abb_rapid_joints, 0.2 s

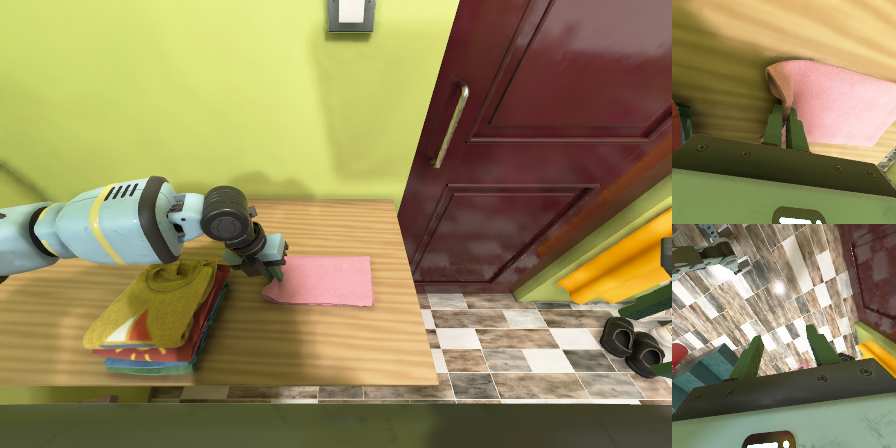R joints 131 100 -88 141 103 -103 -32, 271 -403 181, -1 1 -100, 97 -26 -1, 60. L joints 108 43 -97 113 84 -71 70, 446 140 26, 0 -19 -98, 0 -98 19, 7. Torso joints 416. Base. Head 0 48. Camera 188 0 491, 67 0 -74, 0 -100 0
T_ROB_R: MoveAbsJ [131.4,100.0,-87.5,141.3,103.2,-103.2,-32.3], vmax, fine, tool0;
T_ROB_R: g_MoveTo 59.8;
T_ROB_L: MoveAbsJ [108.5,43.0,-97.0,113.2,84.4,-70.7,70.3], vmax, fine, tool0;
T_ROB_L: g_MoveTo 7.0;
Set_torso [416.1];
Set_base [0.0,0.0,0.0];
Set_head [0.0,47.9];

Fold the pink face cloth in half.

T_ROB_R: MoveAbsJ [131.4,100.1,-87.5,141.3,103.2,-103.2,-32.3], vmax, fine, tool0;
T_ROB_L: MoveAbsJ [110.2,41.1,-96.6,113.2,85.2,-73.7,72.4], vmax, fine, tool0;
T_ROB_L: g_MoveTo 4.1;
Set_base [0.0,0.1,0.0];
Set_head [0.0,47.8];
